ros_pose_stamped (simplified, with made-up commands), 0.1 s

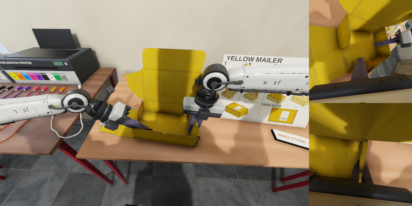R 425 -156 15, 1 0 -100, -12 -99 0, 9. L 398 51 38, 9 -72 -68, -17 -69 71, 0. Base. Camera 153 3 415, 74 3 -67, 4 -100 0
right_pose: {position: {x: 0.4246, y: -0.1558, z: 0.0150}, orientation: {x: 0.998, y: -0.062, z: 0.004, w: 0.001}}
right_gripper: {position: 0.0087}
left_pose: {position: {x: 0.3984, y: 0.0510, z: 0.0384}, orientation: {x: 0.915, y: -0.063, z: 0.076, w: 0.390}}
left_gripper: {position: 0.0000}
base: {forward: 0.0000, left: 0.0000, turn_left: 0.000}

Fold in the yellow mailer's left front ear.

right_pose: {position: {x: 0.4242, y: -0.1558, z: 0.0121}, orientation: {x: 0.998, y: -0.066, z: 0.001, w: 0.001}}
right_gripper: {position: 0.0043}
left_pose: {position: {x: 0.4112, y: 0.0575, z: 0.0544}, orientation: {x: 0.915, y: -0.063, z: 0.075, w: 0.390}}
left_gripper: {position: 0.0002}
